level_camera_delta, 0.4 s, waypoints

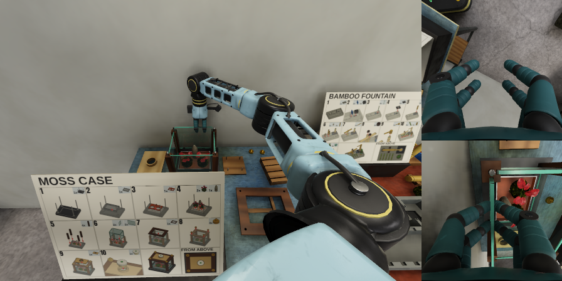R -46 474 563, -1 100 -4, 2 -4 -100, 0, tips 18 -6 130, 19 7 131, -19 7 130, -19 -6 130. L -550 402 -23, 0 100 0, -84 0 -55, 36, tips 19 26 131, 19 -26 131, -19 -26 131, -19 26 131. Base. Head -39 44. Camera 654, 0 70 72, 100 0 0

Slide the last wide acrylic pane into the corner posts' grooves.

R499520499500500501501t500521488i500464472m500466475r500533475 L500500500t500500500i500500500m500500500r500500500 B500500500
